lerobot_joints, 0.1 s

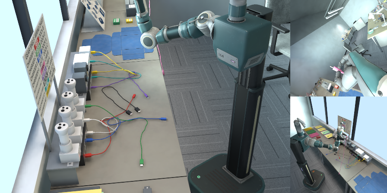R joints 46 52 34 104 -86 -97 98, 107 -656 659, -34 -94 -10, -94 34 0, 0, tips 17 35 106, 19 55 108, 6 45 63, -11 44 56, -22 42 51. Torso joints 734. Base. Camera 1168 1008 1168, -43 -70 -57, -83 55 -5
{"j1.pos": 46.2, "j2.pos": 51.9, "j3.pos": 34.4, "j4.pos": 104.2, "j5.pos": -86.3, "j6.pos": -96.6, "j7.pos": 98.1, "grip.pos": 0, "thumb_x.pos": 16.6, "thumb_y.pos": 35.3, "thumb_z.pos": 106.0, "index_x.pos": 19.3, "index_y.pos": 55.2, "index_z.pos": 108.1, "middle_x.pos": 6.5, "middle_y.pos": 45.4, "middle_z.pos": 62.7, "ring_x.pos": -10.5, "ring_y.pos": 43.5, "ring_z.pos": 55.6, "little_x.pos": -22.0, "little_y.pos": 41.8, "little_z.pos": 50.7, "t1.pos": 734.0, "forward.pos": 0.0, "left.pos": 0.0, "turn_left.pos": 0.0}

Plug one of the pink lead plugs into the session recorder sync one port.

{"j1.pos": 46.1, "j2.pos": 51.9, "j3.pos": 34.4, "j4.pos": 104.1, "j5.pos": -86.2, "j6.pos": -96.5, "j7.pos": 98.2, "grip.pos": 0, "thumb_x.pos": 16.6, "thumb_y.pos": 41.3, "thumb_z.pos": 104.0, "index_x.pos": 20.3, "index_y.pos": 46.2, "index_z.pos": 101.0, "middle_x.pos": 6.5, "middle_y.pos": 45.4, "middle_z.pos": 61.7, "ring_x.pos": -10.1, "ring_y.pos": 43.7, "ring_z.pos": 55.3, "little_x.pos": -21.5, "little_y.pos": 41.7, "little_z.pos": 50.8, "t1.pos": 734.0, "forward.pos": 0.0, "left.pos": 0.2, "turn_left.pos": 0.0}
